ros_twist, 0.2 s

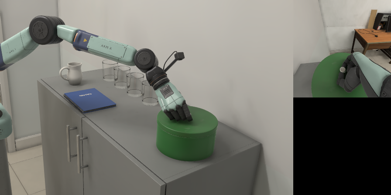R 723 505 103, 24 51 -82, 91 -43 0, 4, tips 18 32 106, 18 59 108, 6 44 66, -10 40 60, -22 40 53. Camera 1446 -218 590, -74 56 -38, 58 81 5

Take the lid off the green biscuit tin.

twist: {linear: {x: -0.150, y: -0.017, z: 0.093}, angular: {x: -0.01, y: 0.00, z: -0.17}}
gripper: {position: 0.000}
thumb: {thumb_x: -0.003, thumb_y: -0.034, thumb_z: 0.016}
index: {index_x: -0.006, index_y: 0.036, index_z: 0.021}
middle: {middle_x: 0.000, middle_y: 0.000, middle_z: -0.009}
ring: {ring_x: 0.001, ring_y: 0.004, ring_z: -0.012}
little: {little_x: -0.001, little_y: 0.001, little_z: -0.007}
